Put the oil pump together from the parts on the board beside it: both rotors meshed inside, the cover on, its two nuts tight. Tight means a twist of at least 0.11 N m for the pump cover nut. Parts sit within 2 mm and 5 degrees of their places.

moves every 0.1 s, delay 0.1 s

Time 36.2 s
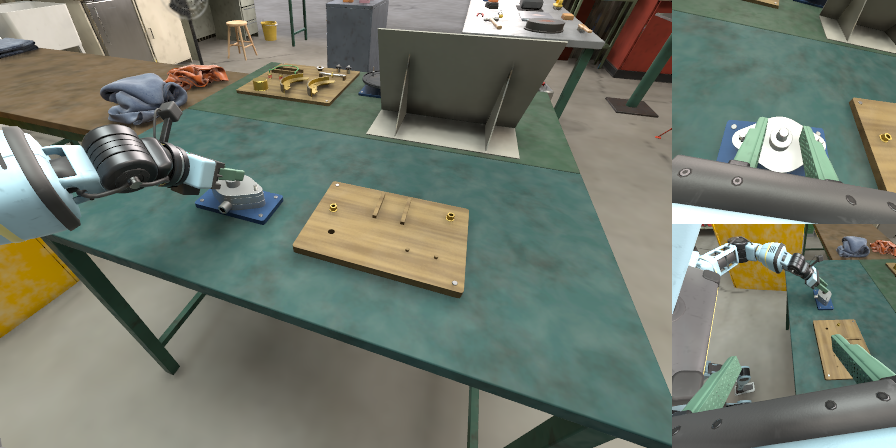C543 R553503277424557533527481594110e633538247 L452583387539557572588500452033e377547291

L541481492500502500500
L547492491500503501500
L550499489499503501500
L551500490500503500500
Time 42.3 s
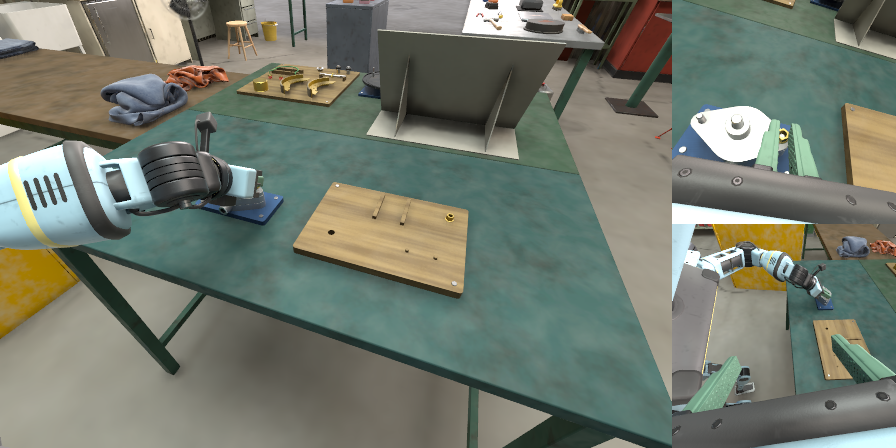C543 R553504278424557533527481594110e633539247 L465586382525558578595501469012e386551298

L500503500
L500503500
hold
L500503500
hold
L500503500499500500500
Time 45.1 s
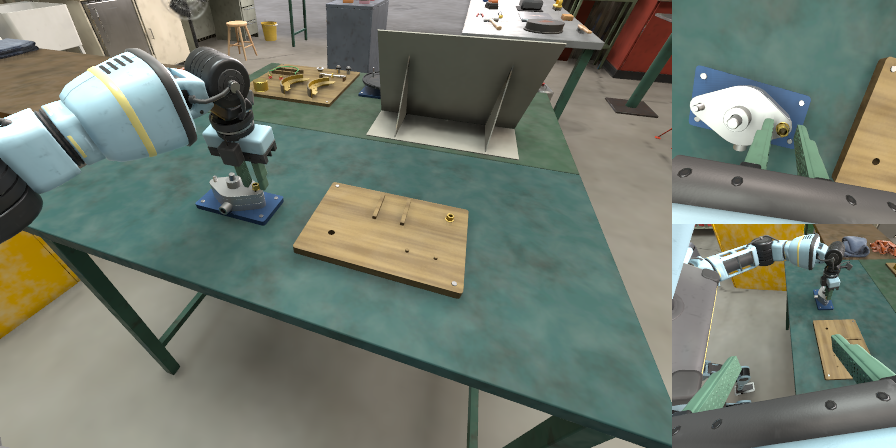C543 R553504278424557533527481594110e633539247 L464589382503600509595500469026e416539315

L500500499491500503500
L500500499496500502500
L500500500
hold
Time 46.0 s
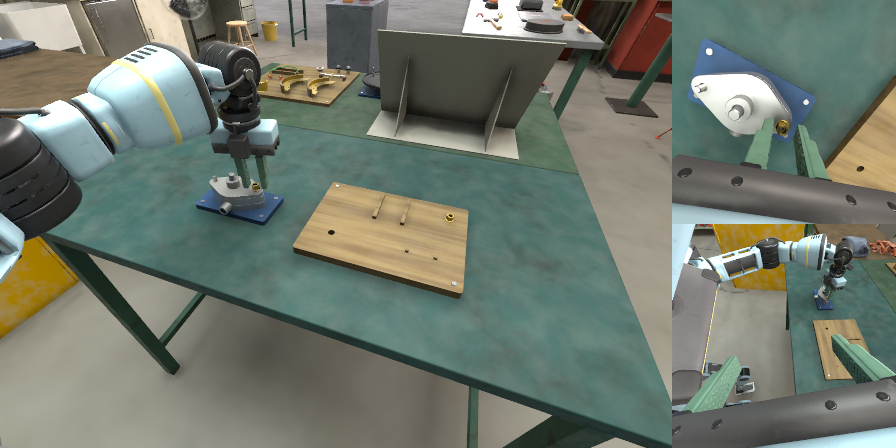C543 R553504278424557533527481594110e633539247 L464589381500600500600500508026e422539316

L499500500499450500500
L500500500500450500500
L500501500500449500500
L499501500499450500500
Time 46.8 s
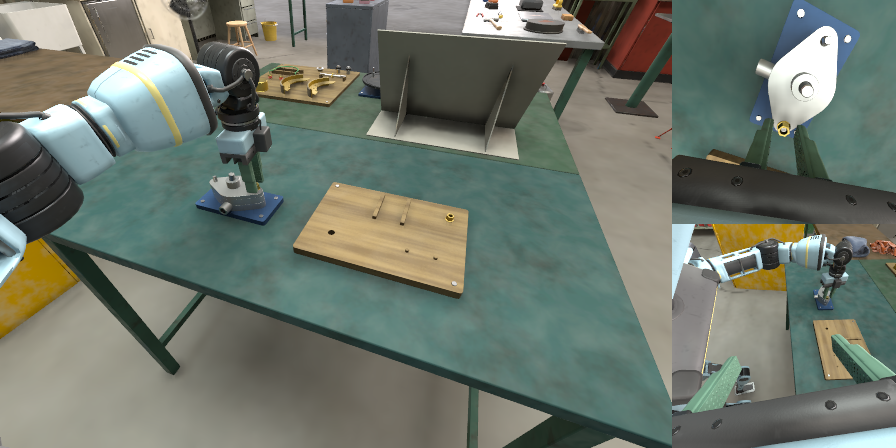C543 R553504278424557533527481594110e633539247 L464589381500600500501500600026e422539316

L500500500500482500500
hold
hold
L500500500500501500474
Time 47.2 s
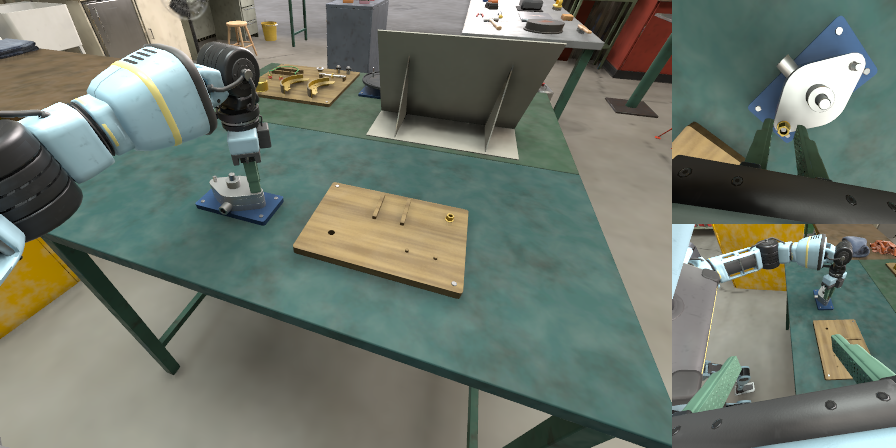C543 R553504278424557533527481594110e633539247 L464589381500600500479500598026e422539316

hold
L500500500500500500500
hold
L500500501500504500500
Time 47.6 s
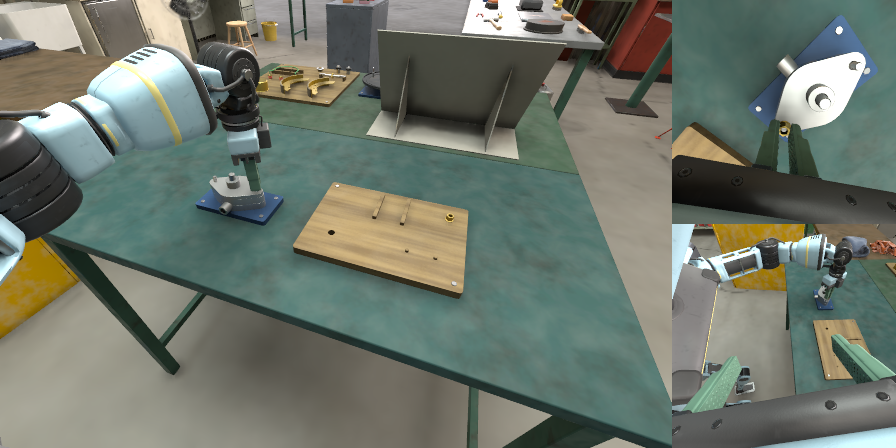C543 R553504278424557533527481594110e633539247 L464589381500600500479500598012e422539316

L500500501500523500500
L500500501501544500500
L500500501501554500500
L500500501501556500500
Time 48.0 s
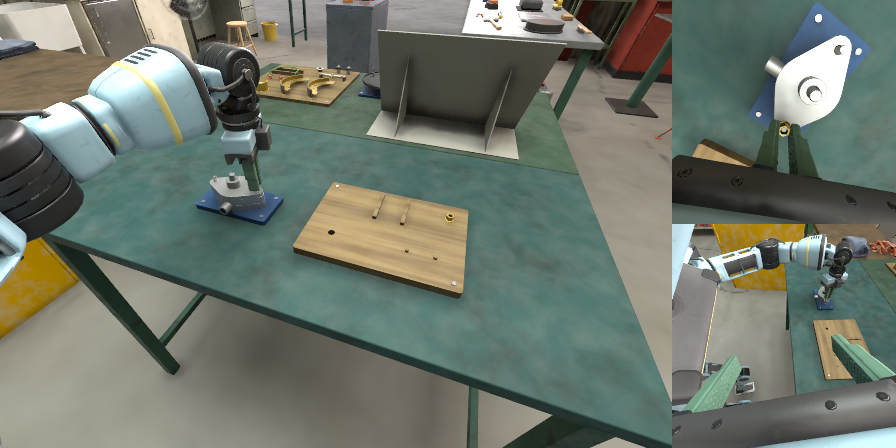C543 R553504278424557533527481594110e633539247 L464589381500600500512500599012e422539316

L500500501501556500500
L500500501501556500500
L500500501501556500500
L500500501501556500500
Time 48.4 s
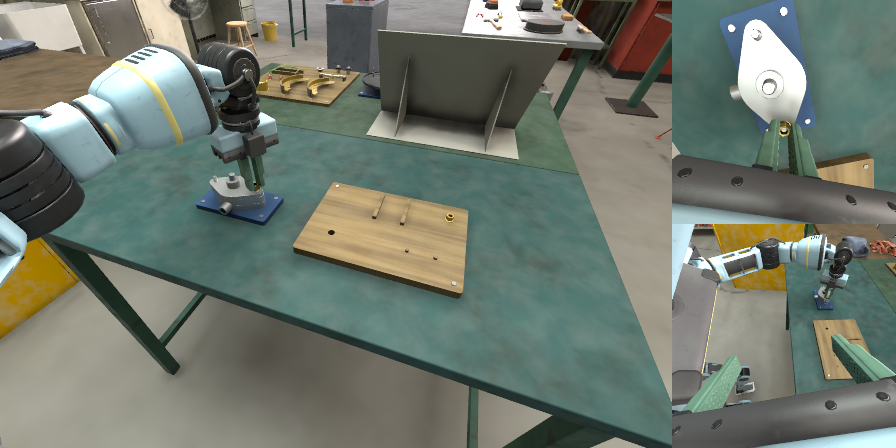C543 R553504278424557533527481594110e633539247 L464589381500600499582501558012e423539316

L500500501502556500500
L500500501501556499500
L500500501501556499500
L500500501501556500500
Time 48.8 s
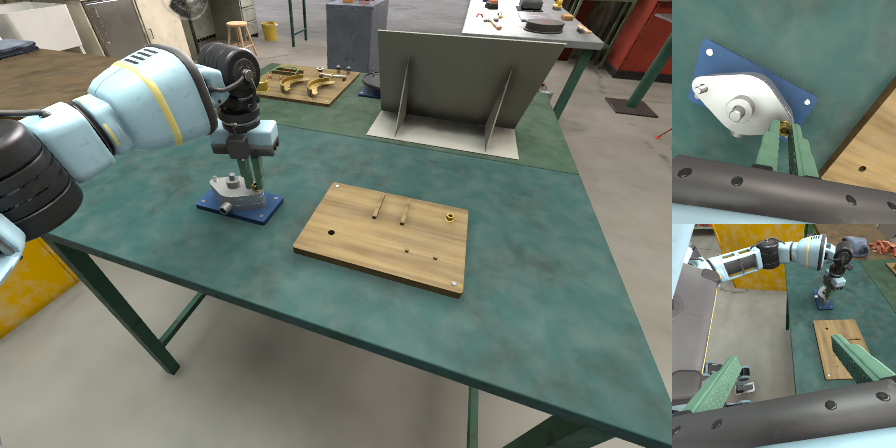C543 R553504278424557533527481594110e633539247 L464589381500600500598500478012e423539316

L500500501501556500500
L500500501501557500500
L500500501501556500500
L500500501501556500500
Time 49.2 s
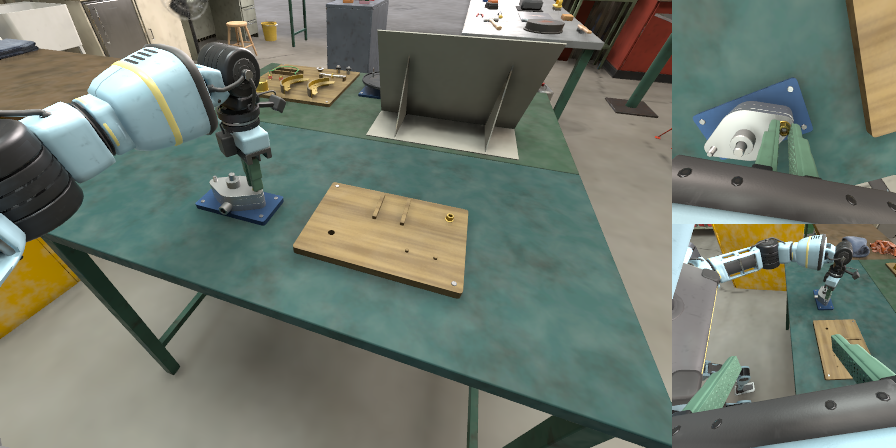C543 R553504278424557533527481594110e633539247 L464589381500600500549500413012e422539316

L500500501501556500500
L500500501501556500500
L500500501501557500500
L500500501501556500500
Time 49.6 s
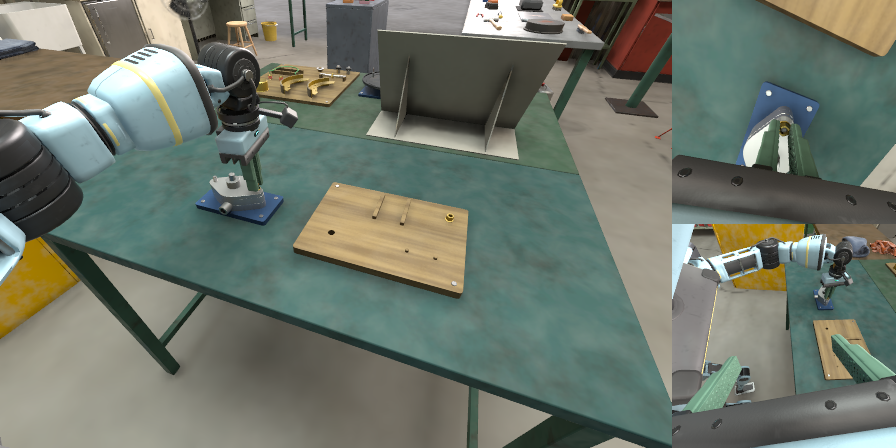C543 R553504278424557533527481594110e633539247 L464590381500600500468500405012e422539316

L500500501501556500500e499496500
L500500501501556500500
L500500501501557500500
L500500501501554500500
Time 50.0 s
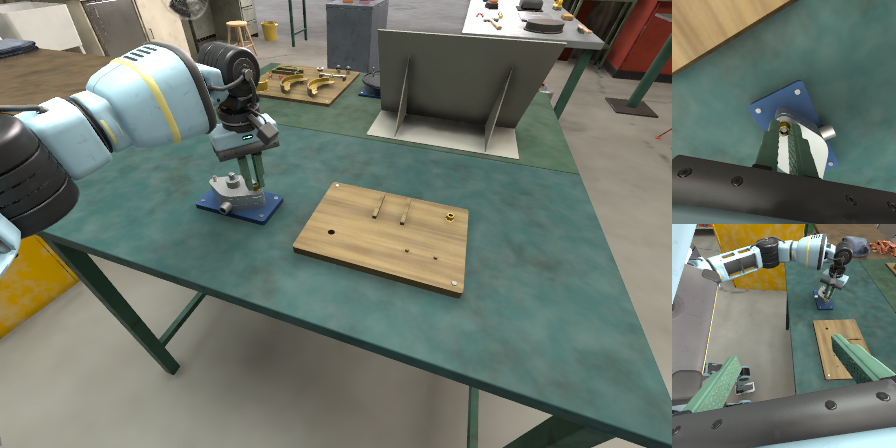C543 R553503278424557533527481594110e633539247 L464589381500600500405500470012e422538316

L500500501501545500500
L500500501501533500510
L500500501500518500508
L500501500500506500500
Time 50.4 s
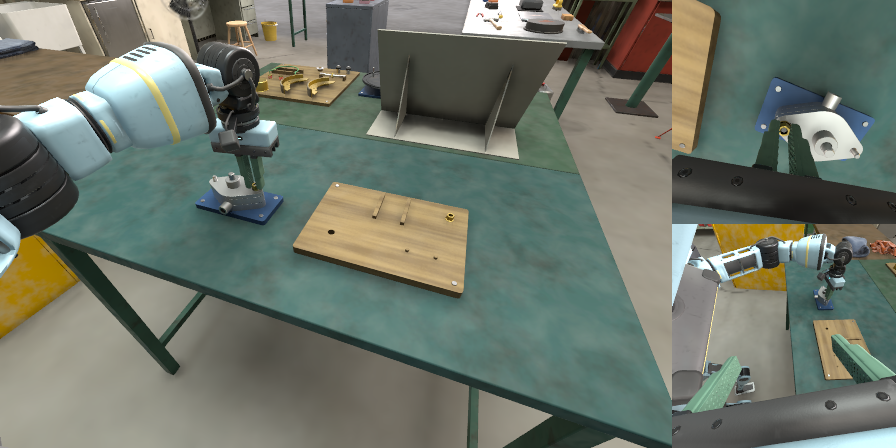C543 R553503277424557533527481594110e633539247 L464589381500600500404500529022e422538316

hold
hold
hold
L500500500500477500500
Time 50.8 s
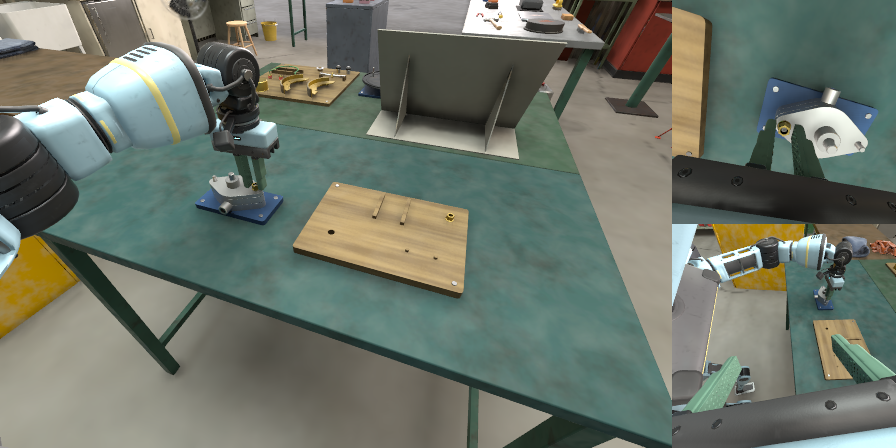C543 R553503277424557533527481594110e633539247 L464589381500600500405500531020e422538316

L500500500499454500500
L500500500499445500500
L500500500500444500500
L500500500500443500500
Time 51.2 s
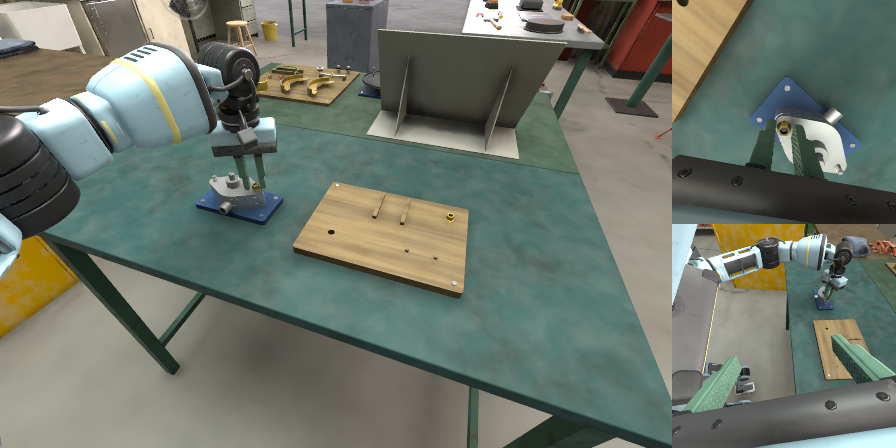C543 R553503277424557533527481594110e633539247 L464589381500600500405500468020e422538316

L500500500500443499500
L500500500499444499500
L500500500499444500500
L500500500499444500500
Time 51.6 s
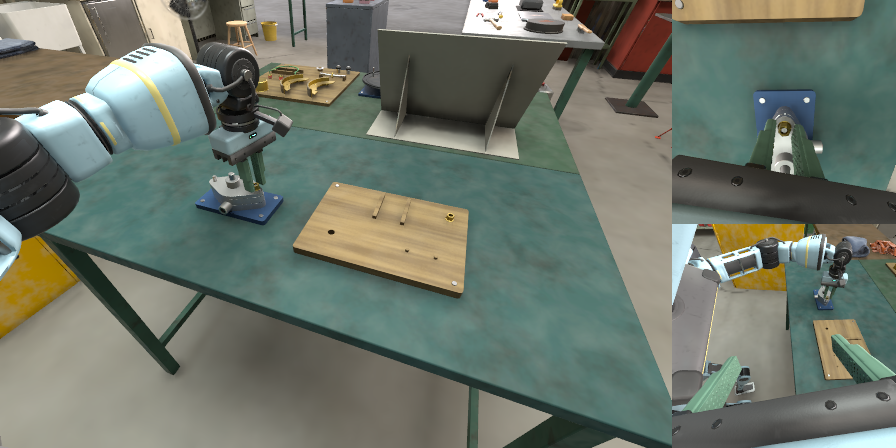C543 R553503277424557533527481594110e633539247 L464589381500600500461500408020e422538316

L500500500500444500500
L500500500500444500500
L500500500500444500500
L500500500499444500500e500497499
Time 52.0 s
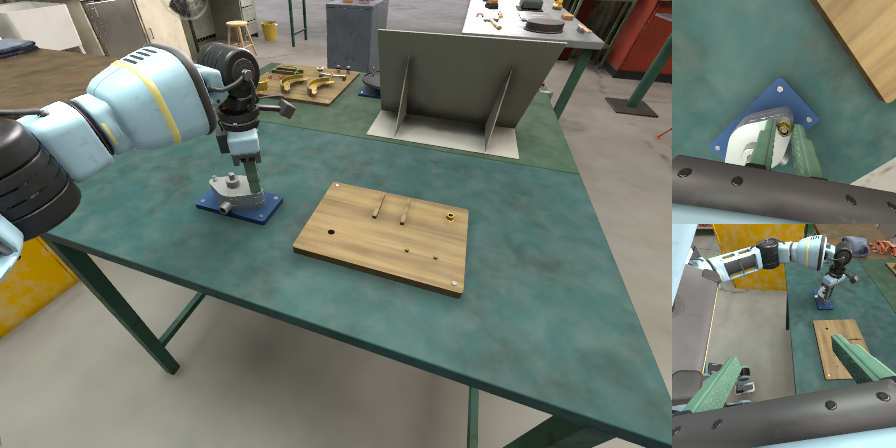C543 R553503277424557533527481594110e633539247 L464589381500600500532500405020e422539316

L500499500499444500500
L500499500500444500500
L500500500500444500500
L500500500500444500500
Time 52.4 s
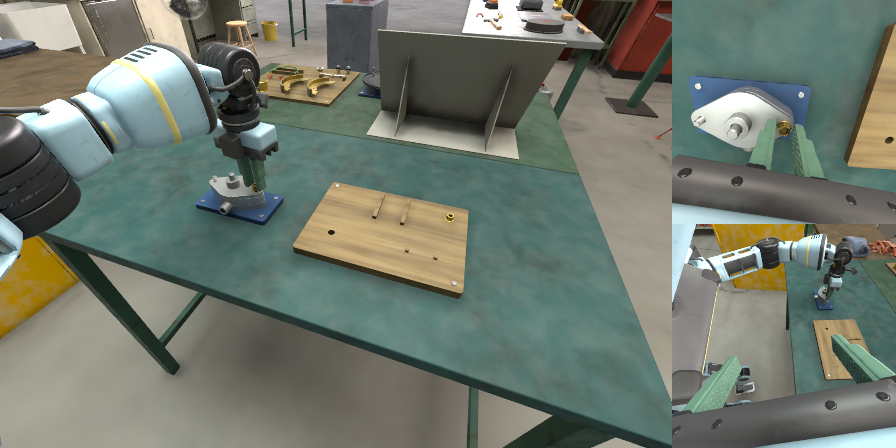C543 R553503278424557533527481594110e633539247 L464589381500600500592500460020e422538316

L500500500499443499500
L500500500499444499500
L500500500499444500500
L500500500499444500500
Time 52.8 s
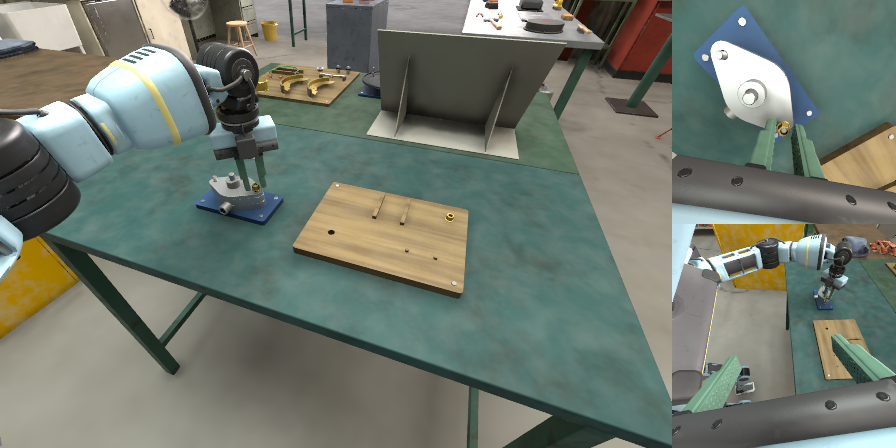C543 R553503278424557533527481594110e633539247 L464589381500600500586500551020e422539316

L500500500500444500500
L500500500500444500500
L500500500499446500500
L500500500499455500500
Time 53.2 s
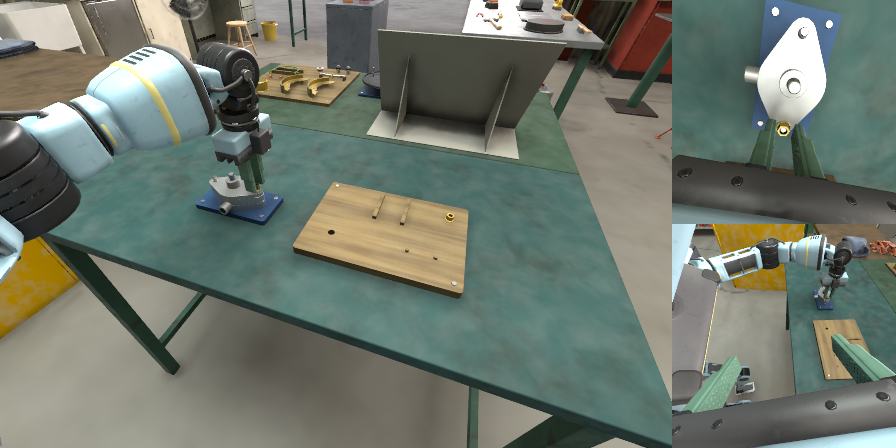C543 R553503278424557533527481594110e633539247 L464589381500600501530499595020e422539316

L500501500499467500500
L500501500500482500500
L500500500500494500500
hold
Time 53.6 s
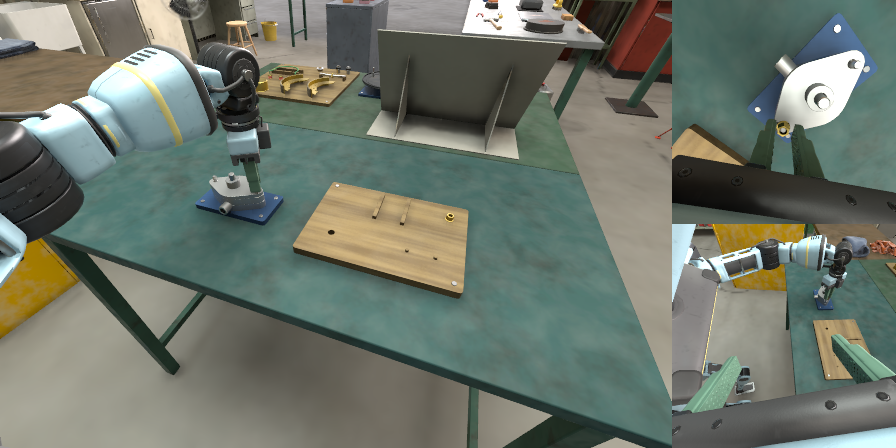C543 R553503278424557533527481594110e633539247 L464590381500600500479500598020e422539316

L500500500500500500480
hold
hold
hold
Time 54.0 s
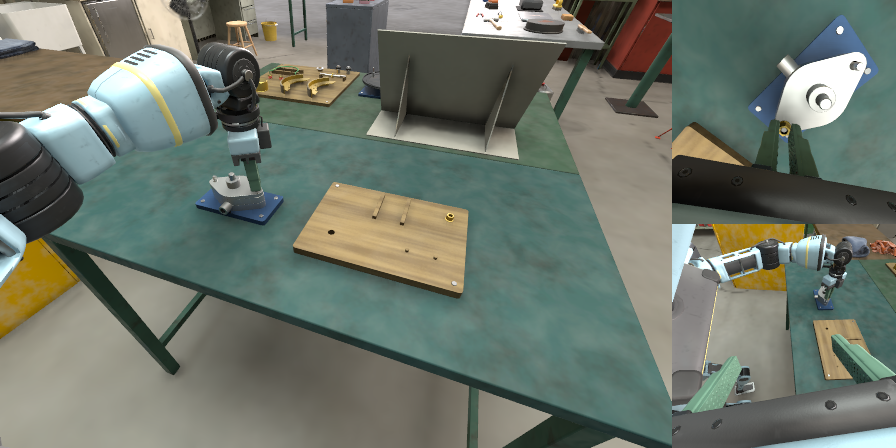C543 R553503278424556533527481594110e633539247 L464589381500600500479500598012e422539316

L500500501500504500500
L500500501500523500500
L500500501501544500500
L500500501501554500500
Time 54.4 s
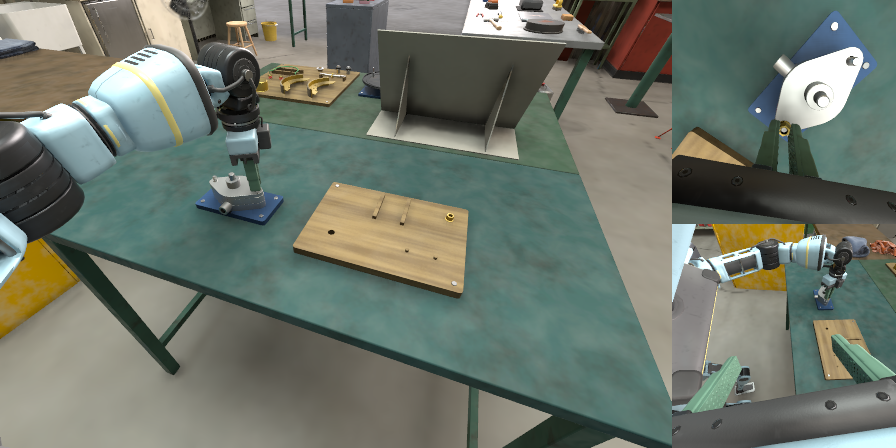C543 R553503278424557533527481594110e633539247 L464589381500600500501500600012e422539316

L500500501501557500500
L500500501501557500500
L500500501501557500500
L500500501501556500500
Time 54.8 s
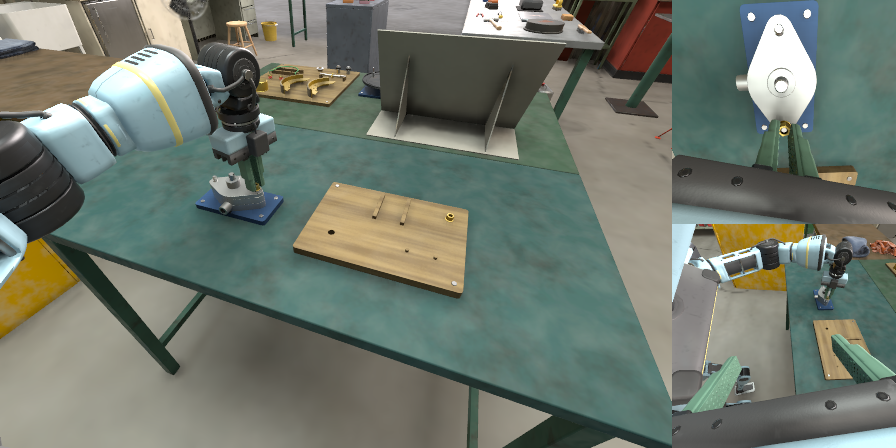C543 R553503278424557533527481594110e633539247 L464590381500600499575501566012e423539316

L500500501501557500500
L500500501501557500500
L500500501501556499500
L500500501501556499500e497496499
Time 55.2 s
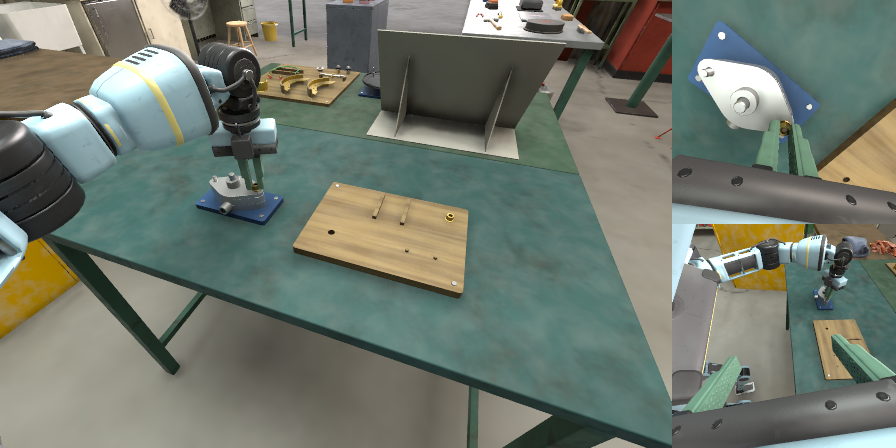C543 R553503278424557533527481594110e633539247 L464590381499600499599501488012e423539316

L500500501501556499500
L500500501501556500500
L500500501501556500500
L500500501501556500500
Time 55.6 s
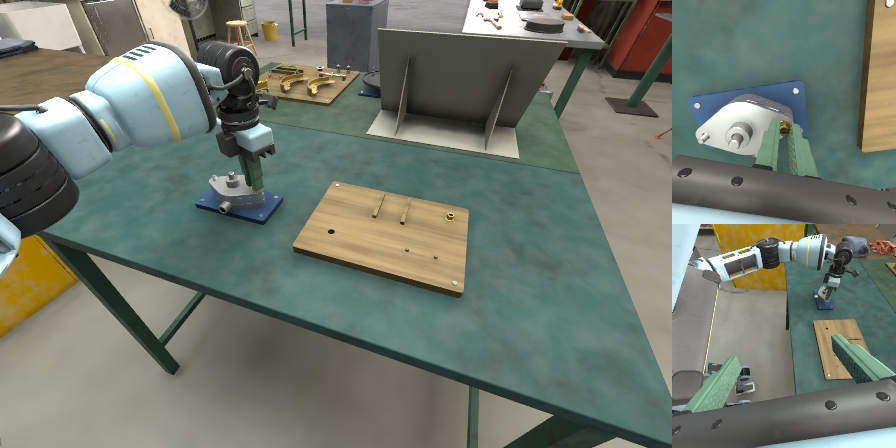C543 R553503277424557533527481594110e633538247 L464589381500600499566500425012e422538316

L500500501501556500500
L500500501501557500500
L500500501501556499500
L500500501501556499500
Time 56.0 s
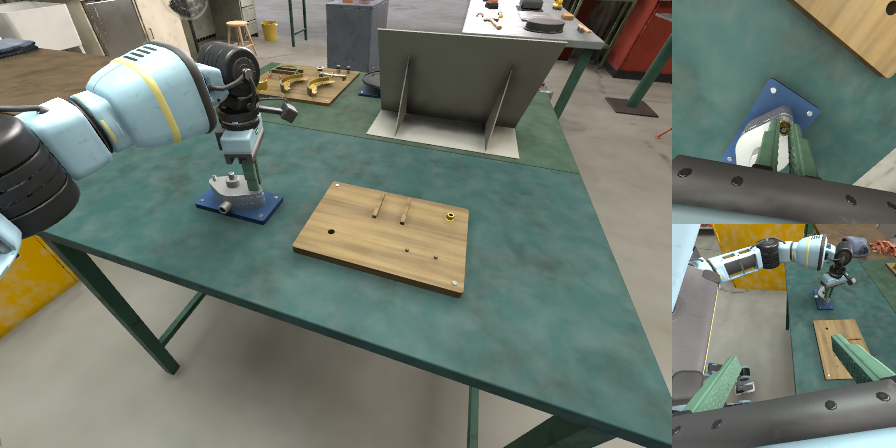C543 R553503277424557533526481594110e633538247 L464589381499600500488499401012e422538316

L500500501501556500500
L500500501501556500500
L500500501501556500500
L500501500501556500500
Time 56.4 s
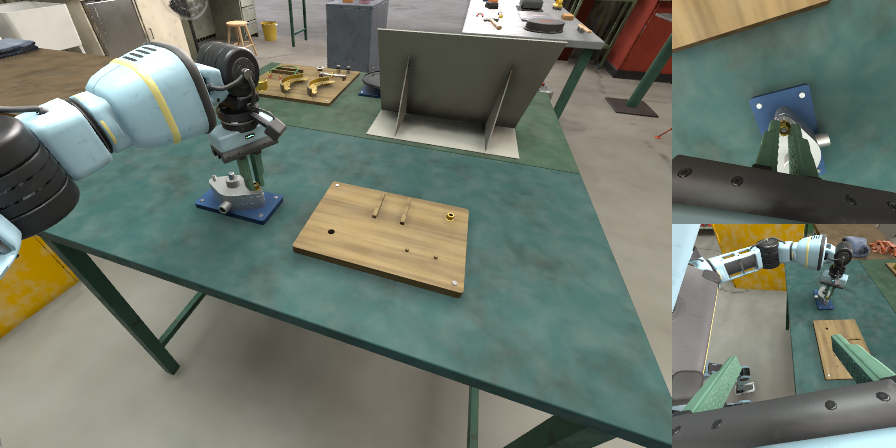C543 R553503277424557533527481594110e633538247 L464589381500600500418500442012e422538316

L500501500501554500500
L500501500501545500500
L500501500501533500510
L500501500500518500508
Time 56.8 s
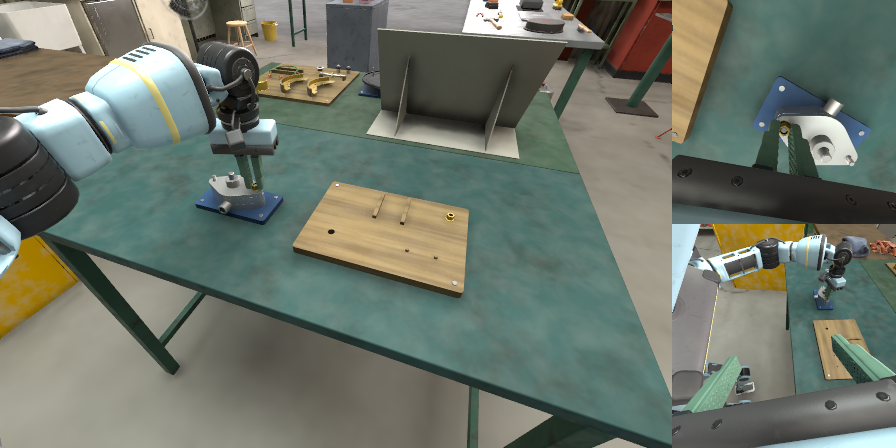C543 R553503277424557533527481594110e633538247 L464589381500600500401500515012e422538316

hold
hold
L500499500
hold
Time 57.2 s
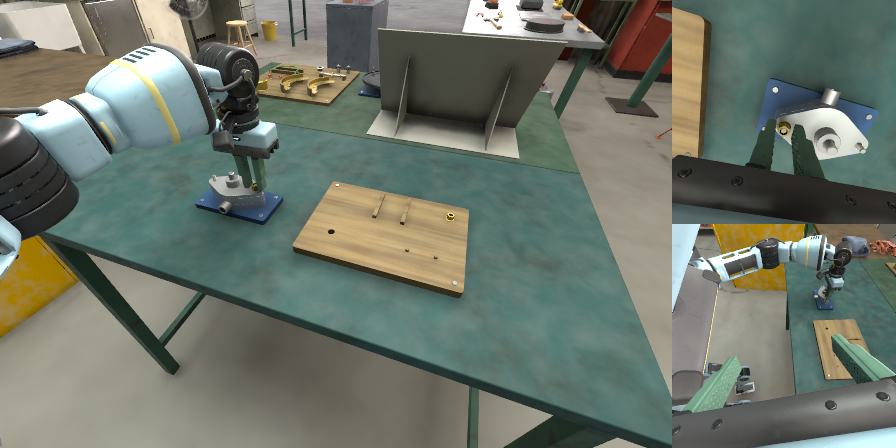C543 R553503277424557533527481594110e633538247 L464589381500600500405500531020e422538316

hold
hold
L500500500500477500500
L500500500500454500500
